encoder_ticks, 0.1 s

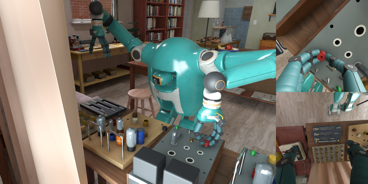R joints 19 128 37 111 133 -98 -46, 363 -299 321, 0 0 -100, 0 100 0, 126, tips 0 -75 146, 12 74 147, -12 74 147. L joints 78 104 -57 121 -82 78 0, 409 382 79, 0 1 -100, 77 -64 -1, 11, tips 0 15 145, 12 -14 145, -12 -12 146. Torso joints 389. Base. Camera 1058 604 520, -70 -61 -36, -66 75 1
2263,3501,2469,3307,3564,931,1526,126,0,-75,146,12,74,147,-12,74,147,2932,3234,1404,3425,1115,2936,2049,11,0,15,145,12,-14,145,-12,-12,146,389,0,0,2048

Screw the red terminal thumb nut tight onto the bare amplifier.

2262,3502,2469,3308,3564,932,1526,126,0,-75,146,12,74,147,-12,74,147,2918,3236,1417,3427,1111,2937,1753,0,0,-14,127,12,9,134,-12,12,134,389,0,0,2048
